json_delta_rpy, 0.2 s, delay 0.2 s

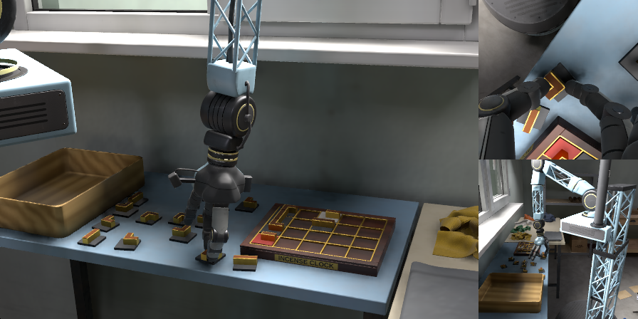R 464 55 35, -18 3 -98, 30 95 -3, 20, tips 0 -24 175, 30 118 163, 0 19 177, -30 118 163. Camera -61 -992 624, 47 82 -33, 86 -51 -3

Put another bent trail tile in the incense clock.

{"arm": {"position": {"x": 38.7, "y": 3.6, "z": 18.7}, "rotation": {"roll": 0.1, "pitch": -1.2, "yaw": -12.3}, "grip": 0.04, "thumb": {"thumb_x": 0.0, "thumb_y": 1.3, "thumb_z": -0.3}, "index": {"index_x": 0.0, "index_y": -4.5, "index_z": 2.4}, "middle": {"middle_x": 0.0, "middle_y": -1.7, "middle_z": -0.7}, "ring": {"ring_x": 0.0, "ring_y": -4.5, "ring_z": 2.4}}}
